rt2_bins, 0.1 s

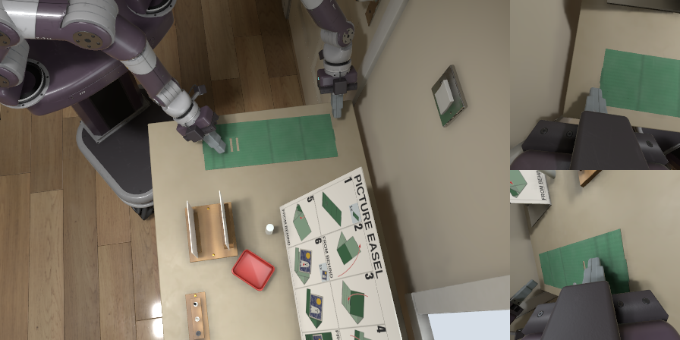R 425 97 20, 64 20 -74, -47 -67 -58, 0. L 564 396 42, 48 -26 -84, -58 -81 -8, 0. Base. Camera 800 -161 1140, -22 24 -95, 67 74 3

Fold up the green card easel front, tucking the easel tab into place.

0 129 130 129 128 128 128 255 130 129 125 128 128 128 255 128 128 128
